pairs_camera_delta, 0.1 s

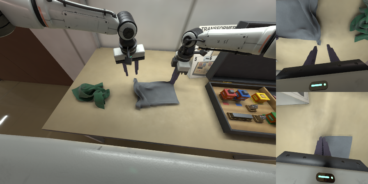R 218 -67 582, 0 59 81, -10 81 -58, 2. L -37 -113 534, 0 38 93, -98 18 -7, 44. Base. Head 6 54. Camera 1268, 0 -58 -81

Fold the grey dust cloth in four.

R: rotation rx=+0.0 ry=+0.0 rz=+0.1 grip=-2 | L: position x=-1 y=+1 z=+0 rotation rx=-1.8 ry=-2.7 rz=-7.6 | base forward=+0 left=+0 turn_left=+0.0
